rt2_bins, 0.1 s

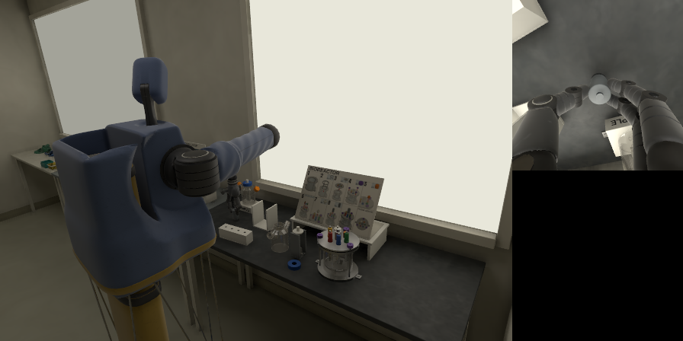R 663 364 70, 0 -1 -100, 25 97 -1, 27, tips 0 -24 176, 15 25 178, -15 25 178. Base. Camera -448 -1109 954, 63 71 -33, 73 -68 -6

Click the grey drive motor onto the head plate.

0 128 127 135 128 128 128 236 128 128 128 128 127 128 128 128 128 128 128 128
